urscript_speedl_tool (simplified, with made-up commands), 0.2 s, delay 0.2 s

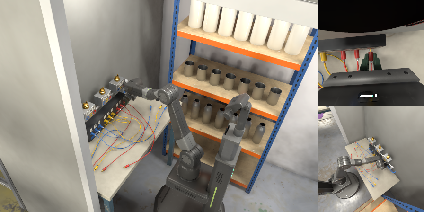R -182 1389 1621, -33 93 17, 48 1 88, 12. Base. Camera 2256, 3 66 75, 100 -4 0

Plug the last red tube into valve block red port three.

speedl(in_tool([0.029, 0.000, 0.008, 0.00, 0.05, -0.01]), a=5)
rq_move(255)
set_base([-0.002, 0.001, 0.00])
